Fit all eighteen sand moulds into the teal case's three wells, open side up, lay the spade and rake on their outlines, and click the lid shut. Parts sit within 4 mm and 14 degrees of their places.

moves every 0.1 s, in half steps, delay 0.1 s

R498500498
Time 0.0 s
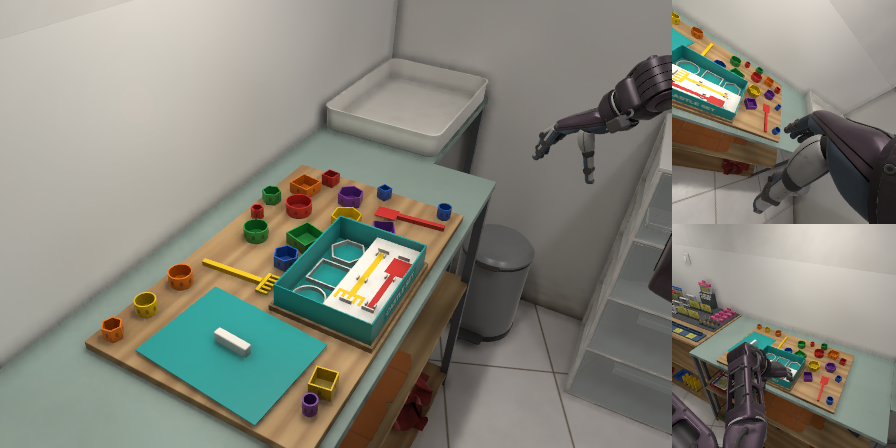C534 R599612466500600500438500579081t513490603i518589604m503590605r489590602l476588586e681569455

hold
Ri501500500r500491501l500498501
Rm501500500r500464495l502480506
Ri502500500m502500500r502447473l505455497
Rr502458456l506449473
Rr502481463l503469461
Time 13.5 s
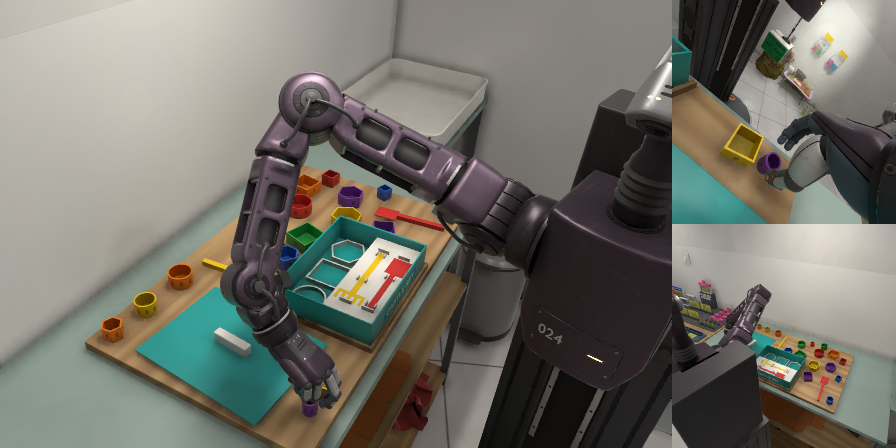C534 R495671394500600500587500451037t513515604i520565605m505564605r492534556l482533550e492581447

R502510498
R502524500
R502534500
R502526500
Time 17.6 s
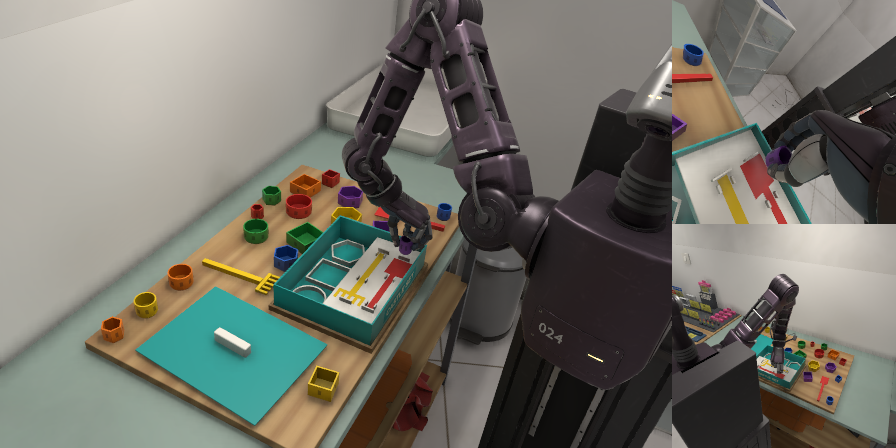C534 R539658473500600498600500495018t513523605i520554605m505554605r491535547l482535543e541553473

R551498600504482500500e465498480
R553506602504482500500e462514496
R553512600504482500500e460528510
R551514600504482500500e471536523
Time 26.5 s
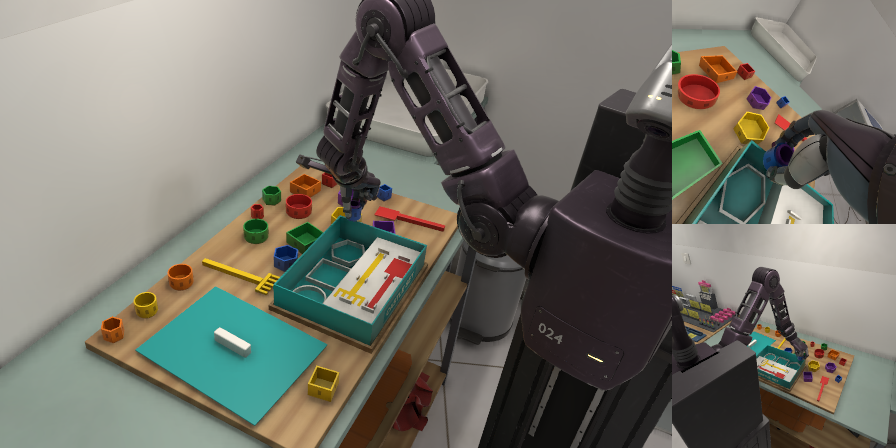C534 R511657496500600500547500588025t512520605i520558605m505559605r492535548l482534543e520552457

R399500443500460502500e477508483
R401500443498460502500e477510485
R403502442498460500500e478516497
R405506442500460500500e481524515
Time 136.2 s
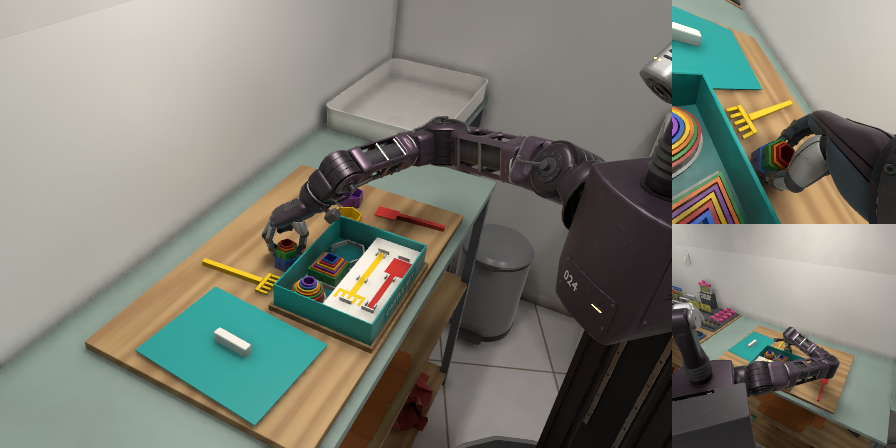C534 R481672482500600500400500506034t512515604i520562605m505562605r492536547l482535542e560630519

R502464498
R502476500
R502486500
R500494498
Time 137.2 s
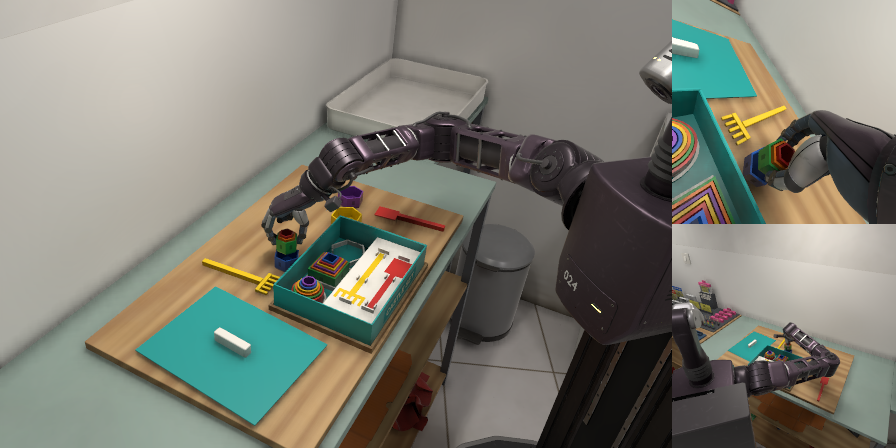C534 R481666482500600500400500506034t512515604i520562605m505562605r492536547l482535542e560628519

R500502498
R502506500
R502510500
R502510498
R500512498500502500500
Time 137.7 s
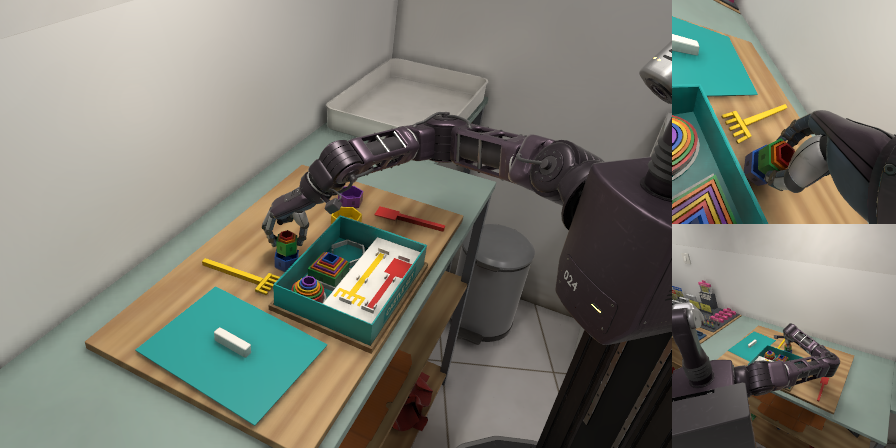C534 R481667482500600500400500506034t512515604i520562605m505562605r492536547l482535542e560628520

R500512498
R500510498
R502510498
R502510498
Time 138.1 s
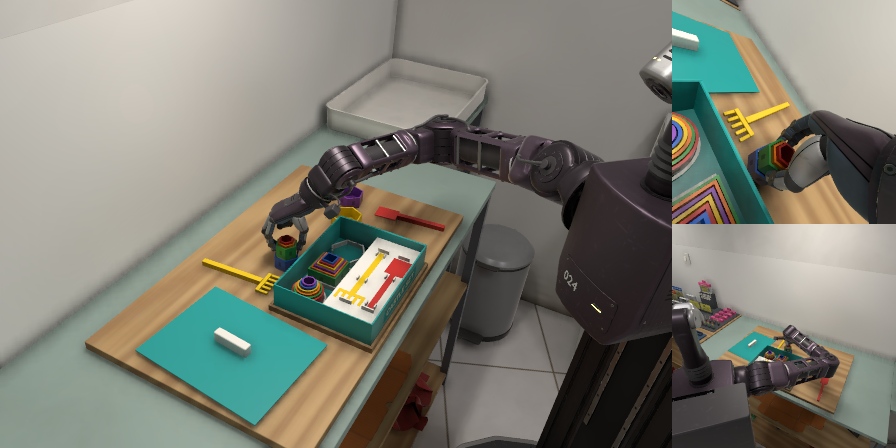C534 R481670482500600500400500507034t512515604i520562605m505562605r492536547l482535542e560629519

R502510498502498500500
R502508498
R500504498
hold
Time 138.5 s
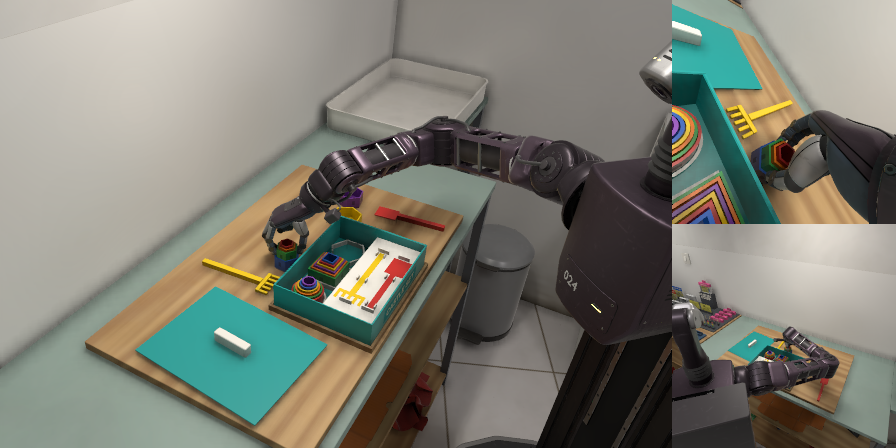C534 R481672482500600501400500506034t512515604i520562605m505562605r492536547l482535542e560630519

hold
R502500498
hold
R502494498
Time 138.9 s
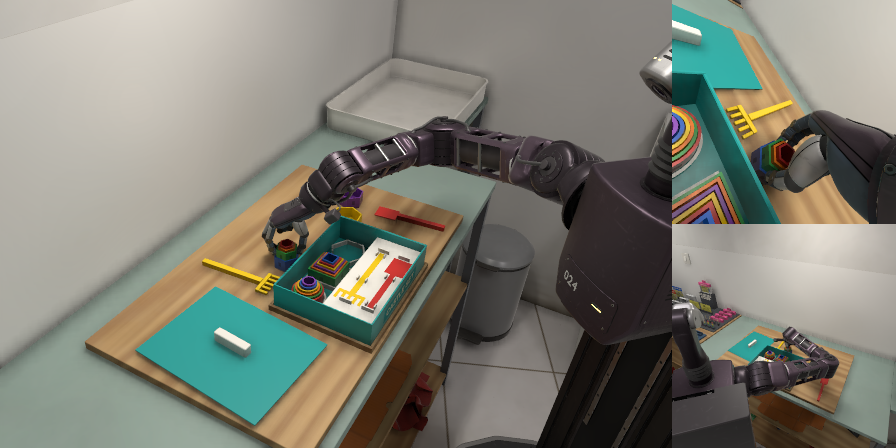C534 R481672482500600501400500506034t512515604i520562605m505562605r492536547l482535542e560630519

R500480498498500500500
R500468498
R502468498i499493498
R502478500
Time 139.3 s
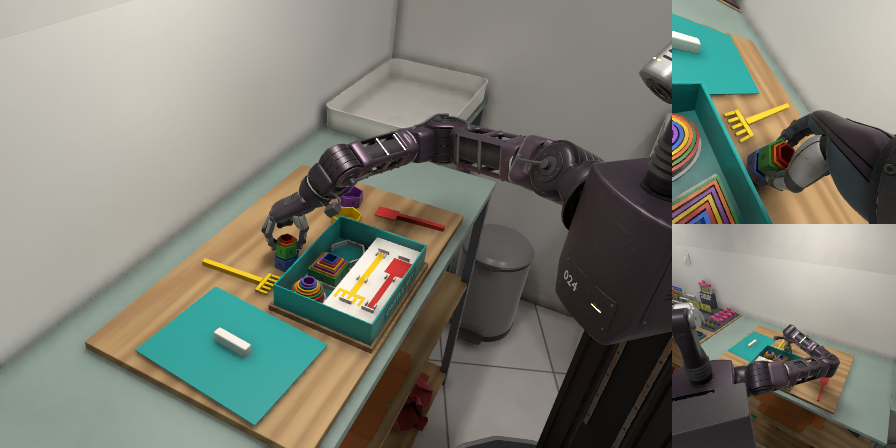C534 R481668482500600500400500506034t512515604i520562605m505562605r492536547l482535542e560628519

R500488498
R500494498
hold
hold
hold
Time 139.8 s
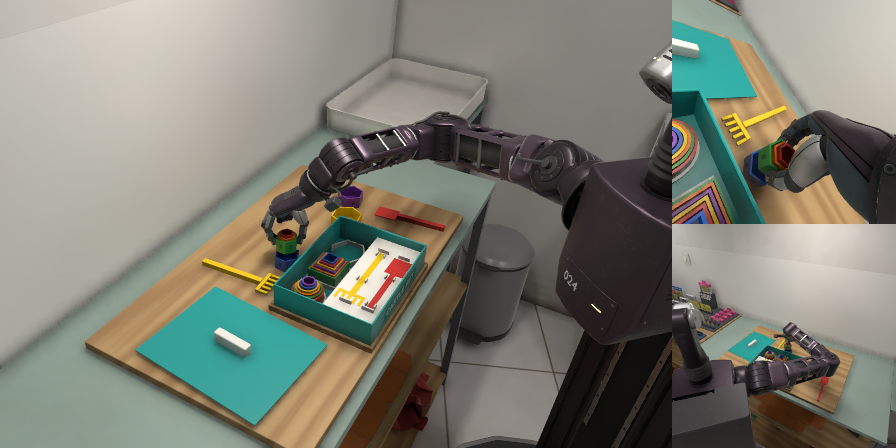C534 R481666482500600500400500506034t512515604i520562605m505562605r492536547l482535542e560627519

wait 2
R502500498
R502504498
R502510500
R502512500
R502510500
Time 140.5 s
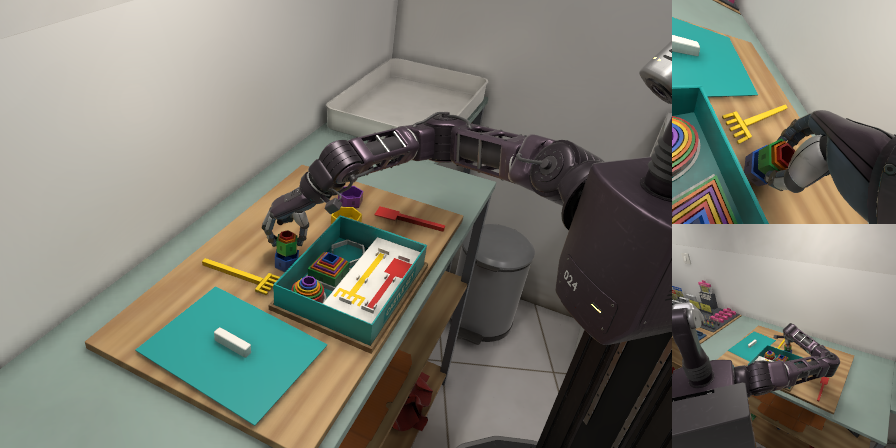C534 R481667482500600500400500506034t512515604i520562605m505562605r492536547l482535542e560628520

R500510498
R500510498
R500510498
R502510498502498502500
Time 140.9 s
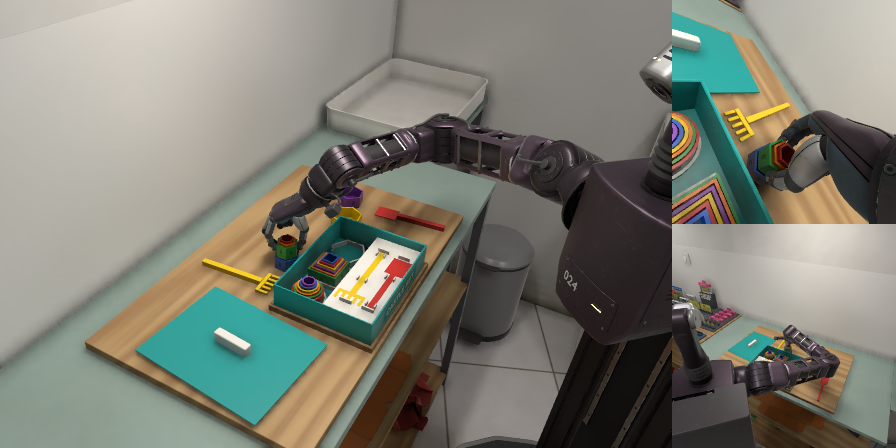C534 R481670482500600500400500506034t512515604i520562605m505562605r492536547l482535542e560628519

R502512498
R502510498500498500500
R500506498
hold
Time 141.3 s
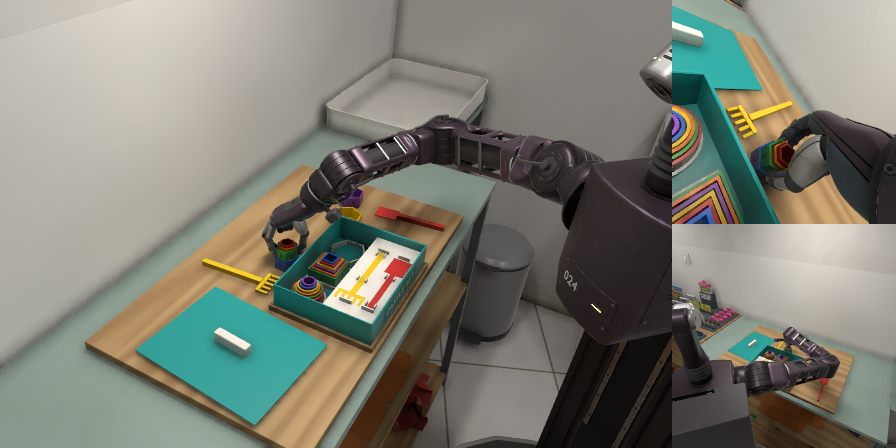C534 R481672482500600500400500505034t512515604i520562605m505562605r492536547l482535542e560629519

hold
R502500498t501511498i499494499m500495499
Rt500504500i500498500m500498500
Rt500499500i500501500m500501500
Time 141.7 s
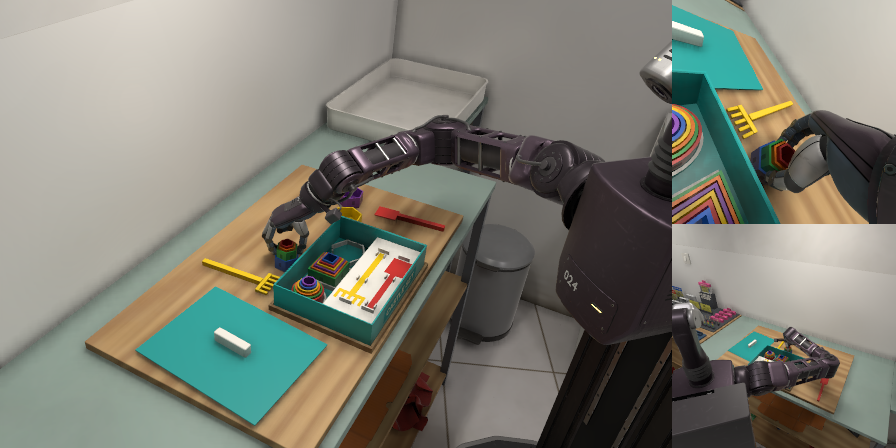C534 R481672482500600500400500505035t512515604i519562605m505562605r492536547l482535542e560629519

Rt500497500i500503500m500503500
Rt500496500i500505500m500505500
Rt500492500i500509500m500511500r500498502l500499502
Rt500494500i500507500m500510500r500499503l500498504
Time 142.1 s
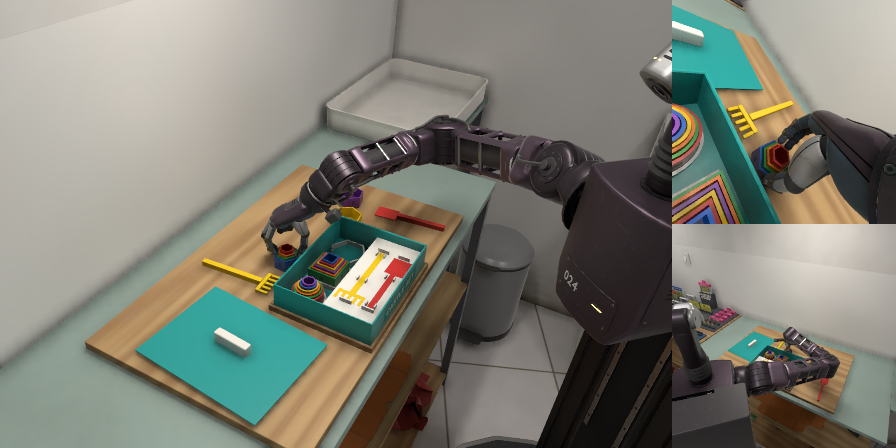C534 R481672482500600500400500505043t512511605i520566605m505566605r492536547l482535542e560629519

Rm500505500r500498506l500499503
Rl501499505
R502512498r500500503
R502528496r500500502
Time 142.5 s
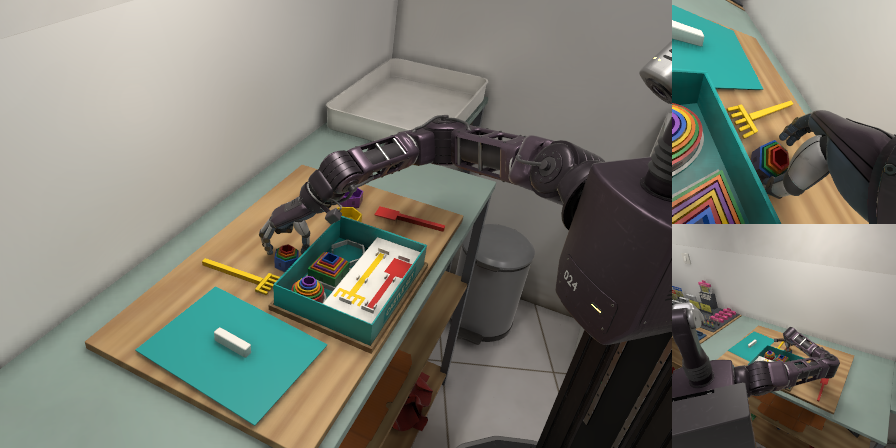C534 R481672482500600500400500505054t512506604i520572605m505573605r492534553l482533548e560629519

R502526496r500500502
R502512498l500500501
hold
hold
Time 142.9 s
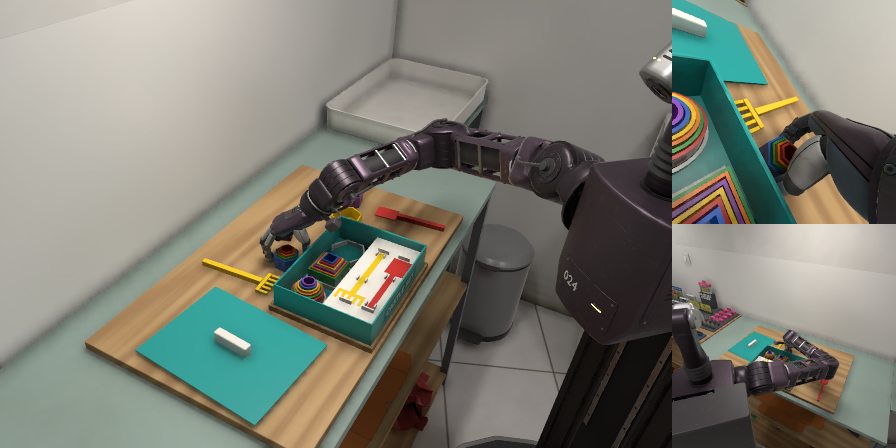C534 R481677481500600500400500505054t512506604i520572605m505573605r492534555l482533550e561631519

Rt501504500i500496500m500496500
Rt501505500i500494500m500495500
Rt500505500m500495500
Rt500505500i500495500m500495500
Rt500504500i501500500m500495500
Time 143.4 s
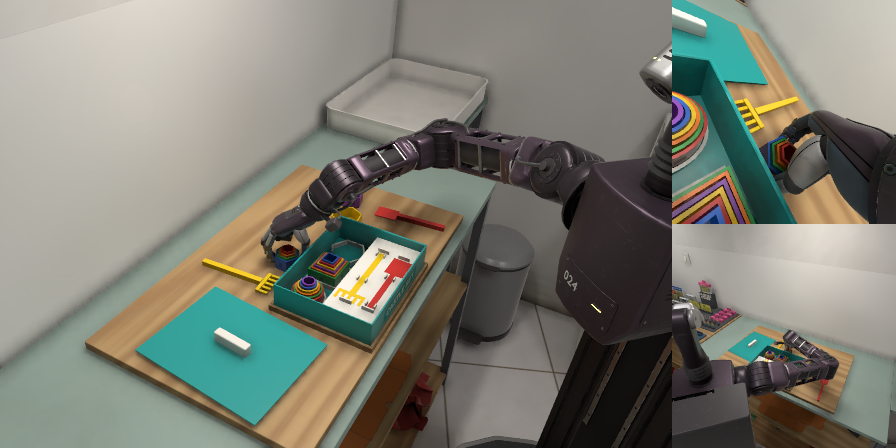C534 R481677481500600500400500505045t513510604i520567605m505569605r492534555l482533550e561631519

Rt500499500i500501500m500495500
Rt500504500i500498500m500499500
Rt500509499i499495500m500497499r500500498l500500498
R502496498t501514498i499494499m500496498l501500498
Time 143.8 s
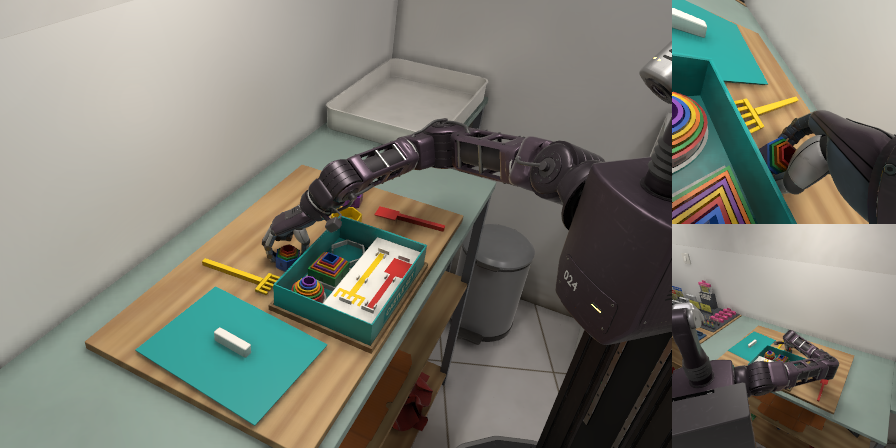C534 R481677481500600500400500505044t513510605i520567605m505566606r492534555l482533550e561631519

R500478498m500495498r500500497
R500454498t501513498i500493499m500493498l501500498
R504438502500502500500m500493499r500500498
R506432508500506498500r500500498l500500498
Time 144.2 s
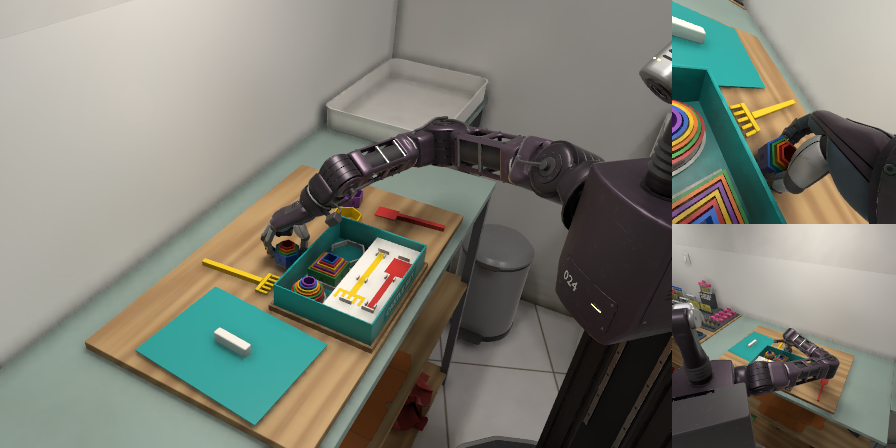C534 R481672481500600500400500505042t513512604i520566605m505566605r492534552l483533548e560629519

R519450531500520498500
R535474558500538500500r500500498l500500498
R548494582500552500500
R552498592500558500500r500500498l500501498
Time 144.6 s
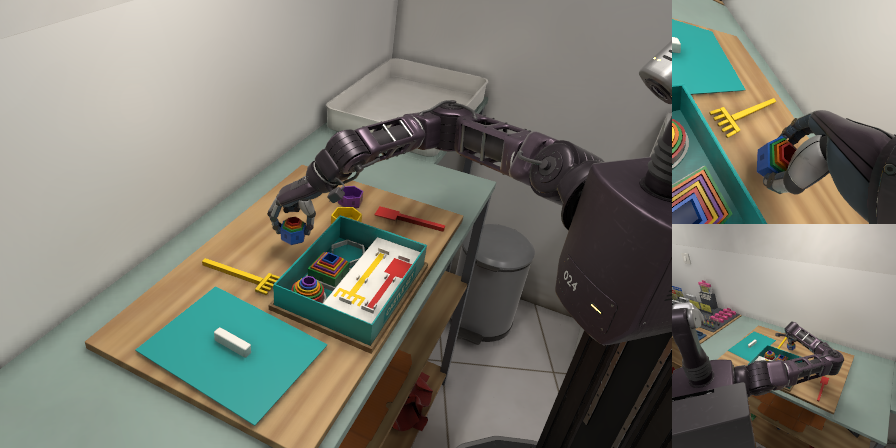C534 R485663488500600500402500519041t513512604i520566605m505566605r492534550l482533545e564620523

R555498596502562500500
R557498597502564500500
R557500599500564500500r499501499l500501499
R557502597500564500500
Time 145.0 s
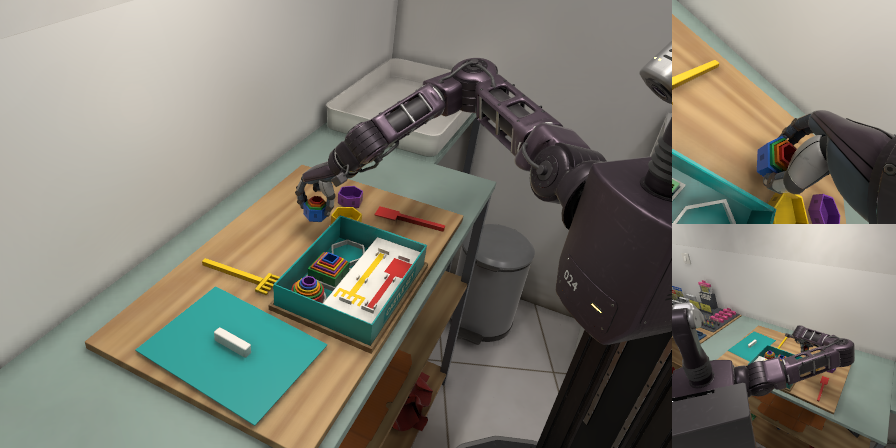C534 R496663508500600500419500559041t513512604i520566605m505566605r492534548l482534544e572599527

R555504598500564500500
R555506598500562498500
R548506586500556498500r500501499l500501500
R541504572502548500500
